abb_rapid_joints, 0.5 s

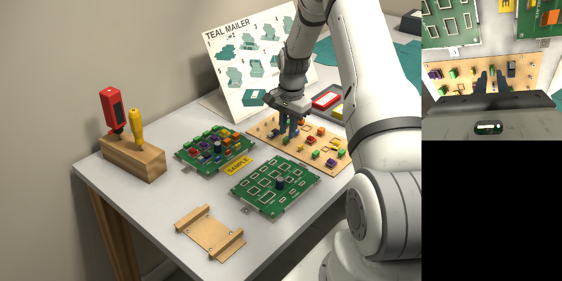R joints 41 53 91 0 36 49, 505 -391 42, 0 0 -100, 100 0 0, 21. Torso joints 571. Base. Camera -37 409 715, 59 -55 -59, -70 -71 -4
MoveAbsJ [41.3,53.4,90.7,-0.1,35.6,49.0], vmax, fine, tool0;
g_MoveTo 21.2;
Set_torso [571.0];
Set_base [0.0,0.0,0.0];

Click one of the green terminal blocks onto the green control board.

MoveAbsJ [41.2,55.2,90.3,-0.1,34.2,49.0], vmax, fine, tool0;
